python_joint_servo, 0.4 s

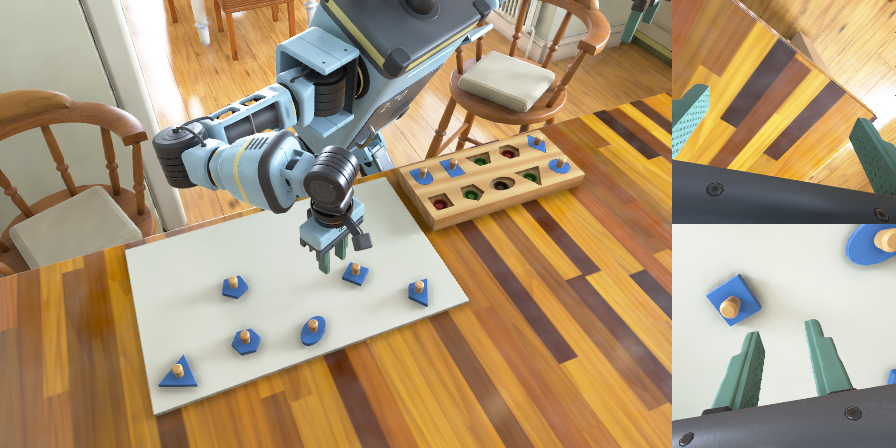R joints 114 98 -71 118 -81 104 20, 335 -504 94, -1 1 -100, 2 -100 -1, 33. L joints 154 62 -96 93 109 -114 34, 463 401 245, 0 0 -100, 0 100 0, 110. Torso joints 394. Base. Camera 748 -935 853, -46 49 -74, 73 68 0
right.servo_j([1.995, 1.711, -1.233, 2.065, -1.420, 1.812, 0.356])
right.gripper.move(0.033)
left.servo_j([2.679, 1.080, -1.682, 1.619, 1.896, -1.987, 0.591])
left.gripper.move(0.110)
torso.move(0.394)
base.move(0.000, 0.000, 0.000)

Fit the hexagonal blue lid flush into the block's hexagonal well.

right.servo_j([2.048, 1.782, -1.303, 1.811, -1.505, 1.827, 0.002])
left.servo_j([2.678, 1.080, -1.683, 1.620, 1.895, -1.986, 0.591])
